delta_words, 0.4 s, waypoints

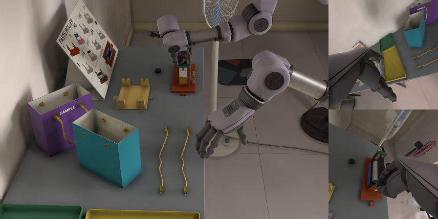R 26 912 1644, -1 100 0, 48 0 88, 18, tips 13 30 124, 22 64 125, 5 62 124, -12 42 56, -28 39 51. L 122 754 924, 0 100 0, 98 0 19, 96, tips 15 12 123, 26 -105 124, 5 -106 125, -16 -106 122, -40 -102 103. Base. Camera 1041, -2 57 82, 100 3 0

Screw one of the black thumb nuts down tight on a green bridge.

R up 1 away 1 cw 4 tipright 1 close 15t505518494i499489497m500494497r500500500l500501499 L right 0 tipaway 0 B500500500
